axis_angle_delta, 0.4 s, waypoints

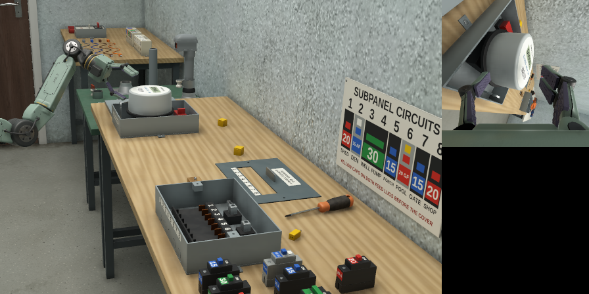R 927 -72 967, 48 -76 -43, 23 -36 90, 94. Base. Camera -62 -1856 1473, 59 73 -34, 79 -62 3

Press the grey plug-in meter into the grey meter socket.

position: -0.8 0.2 1.7; rotation: 0.41 0.35 0.84 7.8; gripper: 5.4
base: 0.1 0.0 0.0
